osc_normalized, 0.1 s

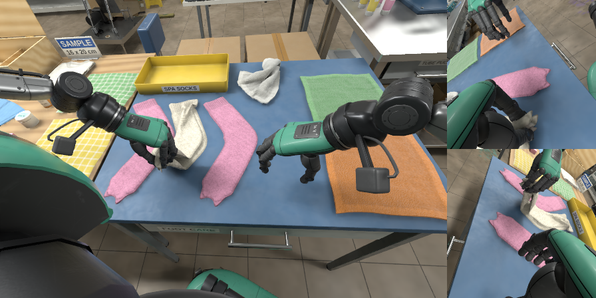R 385 54 901, 0 0 -100, -7 100 0, 63, tips 15 7 124, 21 86 125, 4 86 125, -12 86 122, -28 90 109. L 303 323 876, -4 -2 -100, -49 87 0, 2, tips 15 -33 125, 21 -49 125, 6 -52 126, -13 -48 122, -27 -49 110. Base. Head 29 45. Camera 148 39 1272, 51 34 -79, 47 -88 -7

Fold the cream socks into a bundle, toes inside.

[0.000, 0.000, 0.000, 0.000, 0.000, 0.000, -0.31, 0.000, 0.000, 0.000, 0.000, 0.000, 0.000, 0.000, 0.000, 0.000, 0.000, 0.000, 0.000, 0.000, 0.000, 0.000, 0.060, 0.005, 0.018, -0.025, 0.054, -0.012, 1.00, 0.000, 0.000, 0.000, 0.000, 0.000, 0.000, 0.000, 0.000, 0.000, 0.000, 0.000, 0.000, 0.000, 0.000, 0.000, 0.000, 0.000, 0.000, 0.000, 0.000]
